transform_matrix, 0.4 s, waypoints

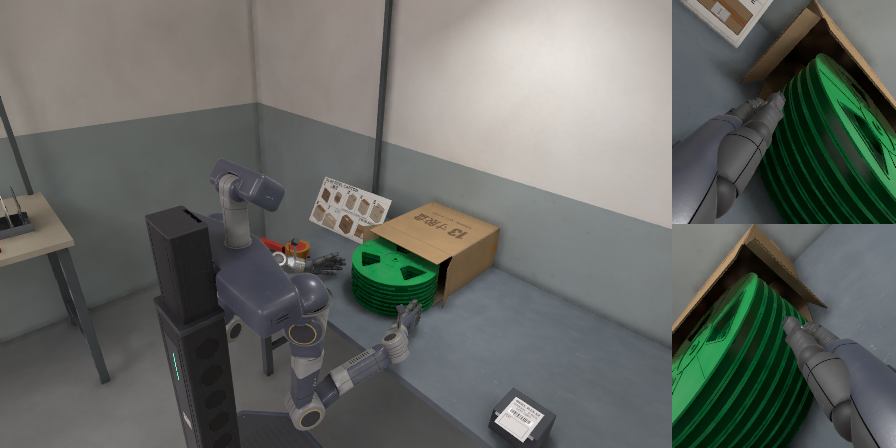R 515 -138 80, 31 93 -19, 92 -34 -16, 30, tips 56 104 74, 27 144 97, 4 154 102, -18 145 97, -40 122 86. L 514 142 81, 32 -93 -19, -92 -36 17, 30, tips 55 -104 74, 27 -144 97, 4 -153 102, -18 -145 97, -40 -123 85. Base. Camera -405 -833 996, 60 65 -46, 74 -67 2
right matrix: 0.217 0.925 0.313 0.515 0.124 -0.344 0.931 -0.138 0.968 -0.163 -0.190 0.080; gripper: 0.030; thumb: 0.056 0.104 0.074; index: 0.027 0.144 0.097; middle: 0.004 0.154 0.102; ring: -0.018 0.145 0.097; little: -0.040 0.122 0.086
left matrix: 0.223 -0.919 0.324 0.514 -0.123 -0.356 -0.926 0.142 0.967 0.167 -0.193 0.081; gripper: 0.030; thumb: 0.055 -0.104 0.074; index: 0.027 -0.144 0.097; middle: 0.004 -0.153 0.102; ring: -0.018 -0.145 0.097; little: -0.040 -0.123 0.085
base: 0.000 0.000 0.000

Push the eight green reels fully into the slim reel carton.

right matrix: 0.139 0.986 0.096 0.461 0.568 -0.159 0.808 -0.134 0.811 -0.057 -0.582 0.056; thumb: 0.055 0.104 0.075; index: 0.027 0.144 0.096; ring: -0.017 0.145 0.096; little: -0.040 0.123 0.084
left matrix: 0.147 -0.984 0.099 0.460 -0.570 -0.166 -0.805 0.137 0.808 0.062 -0.586 0.056; thumb: 0.056 -0.104 0.075; ring: -0.018 -0.144 0.098; little: -0.039 -0.122 0.086
